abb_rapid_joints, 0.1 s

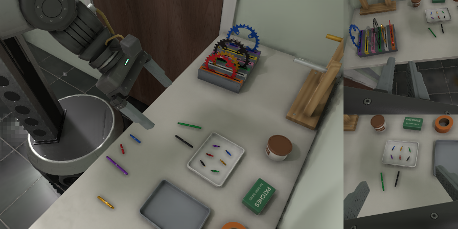R joints 59 81 -59 118 -65 -36 -42, 512 -543 194, 61 -22 -76, -36 -93 -3, 110. L joints 116 -17 -111 109 -53 -37 -24, 477 -183 264, 62 -48 -62, -75 -59 -30, 20. Torso joints 760. Camera 528 -906 594, 3 63 -78, 100 -8 -3
T_ROB_R: MoveAbsJ [59.1,81.1,-59.3,117.8,-64.9,-35.8,-42.3], vmax, fine, tool0;
T_ROB_R: g_MoveTo 110.0;
T_ROB_L: MoveAbsJ [116.2,-17.1,-111.4,109.2,-53.1,-37.3,-23.8], vmax, fine, tool0;
T_ROB_L: g_MoveTo 20.1;
Set_torso [760.4];

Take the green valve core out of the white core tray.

T_ROB_R: MoveAbsJ [57.6,72.5,-61.2,107.8,-65.3,-45.5,-39.0], vmax, fine, tool0;
T_ROB_L: MoveAbsJ [105.1,-16.6,-111.3,100.7,-45.0,-43.5,-20.0], vmax, fine, tool0;
